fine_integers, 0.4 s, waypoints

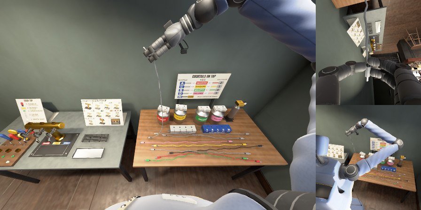R 648 -9 793, 16 77 -62, -96 27 9, 5, tips 0 -17 159, 15 7 161, -15 14 161. Base. Camera 139 -13 971, 72 -5 -70, -8 -100 0
64760,-924,79272,-13818,19170,7761,486,0,-1675,15889,1517,691,16139,-1517,1431,16067,0,0,0

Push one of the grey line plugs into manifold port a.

63762,-9553,77202,-12274,21102,8977,0,0,131,14783,1517,-910,15136,-1517,-80,15261,-3,-7,-2
